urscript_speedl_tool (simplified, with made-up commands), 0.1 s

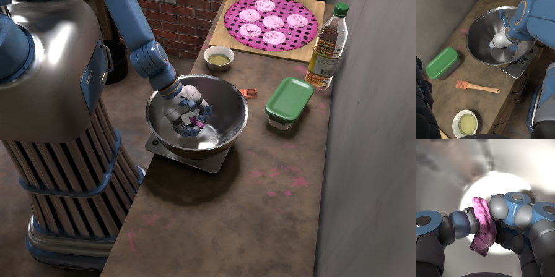R -18 779 651, 52 82 -25, -74 29 -61, 4, tips 0 -14 105, 15 12 108, -16 14 108. L -100 503 887, 38 51 -77, -92 23 -31, 115, tips 0 72 116, 15 -71 117, -15 -71 117. Camera 858, 1 79 61, 100 -1 0

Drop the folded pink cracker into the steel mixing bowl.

right: speedl(in_tool([-0.030, 0.018, 0.062, 0.00, 0.00, 0.00]), a=5)
right: rq_move(251)
right: set_thumb([0.000, 0.000, 0.000])
right: set_index([0.000, 0.000, 0.000])
right: set_middle([0.000, 0.000, 0.000])
left: speedl(in_tool([0.000, 0.000, 0.000, 0.00, 0.00, 0.00]), a=5)
left: rq_move(0)
left: set_thumb([0.000, 0.000, 0.000])
left: set_index([0.000, 0.000, 0.000])
left: set_middle([0.000, 0.000, 0.000])
